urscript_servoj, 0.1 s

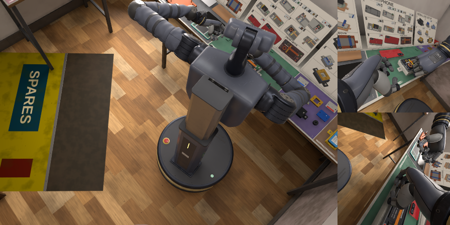R joints 50 15 -74 119 43 -86 2, 365 64 827, 18 -22 -96, 12 97 -19, 13, tips 17 27 106, 18 66 107, 6 44 74, -10 41 66, -22 39 60. L joints 43 84 -69 116 140 -31 -17, 399 218 881, -28 -72 -63, -93 37 0, 9, tips 18 -30 107, 18 -64 108, 6 -43 74, -10 -40 66, -21 -39 60. Torso joints 642. Base. Camera -596 -141 2164, 33 22 -92, 62 -79 4
servoj([0.8803, 0.2629, -1.2847, 2.0690, 0.7572, -1.4941, 0.0358]) # right
rq_move(221) # right
set_thumb([0.017, 0.027, 0.106]) # right
set_index([0.018, 0.066, 0.107]) # right
set_middle([0.006, 0.044, 0.074]) # right
set_ring([-0.010, 0.041, 0.066]) # right
set_little([-0.022, 0.039, 0.060]) # right
servoj([0.7495, 1.4637, -1.2023, 2.0238, 2.4387, -0.5451, -0.2944]) # left
rq_move(231) # left
set_thumb([0.018, -0.030, 0.107]) # left
set_index([0.018, -0.064, 0.108]) # left
set_middle([0.006, -0.043, 0.074]) # left
set_ring([-0.010, -0.040, 0.066]) # left
set_little([-0.021, -0.039, 0.060]) # left
set_torso([0.642])
set_base([0.000, 0.000, 0.0000])

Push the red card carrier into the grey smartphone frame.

servoj([0.8899, 0.2704, -1.2720, 2.0479, 0.7725, -1.4836, 0.0131]) # right
rq_move(220) # right
set_index([0.017, 0.067, 0.108]) # right
set_ring([-0.010, 0.041, 0.065]) # right
set_little([-0.021, 0.039, 0.060]) # right
rq_move(232) # left
set_index([0.017, -0.064, 0.108]) # left
set_middle([0.006, -0.043, 0.075]) # left
set_little([-0.021, -0.039, 0.059]) # left
set_base([0.000, 0.000, 0.0002])
